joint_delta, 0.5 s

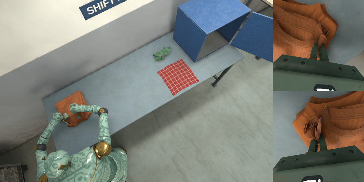R joints 92 25 -84 82 102 -99 85, 610 -119 67, 21 3 -98, -5 100 2, 8. L joints 86 12 -73 74 98 -112 98, 609 48 69, 20 0 -98, -6 100 -1, 8. Torso joints 244. Base. Camera -129 -573 1547, 39 -10 -92, -49 -87 -11

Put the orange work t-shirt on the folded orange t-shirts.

R500502501502498502499497 L501500500501498501501497 B500500500
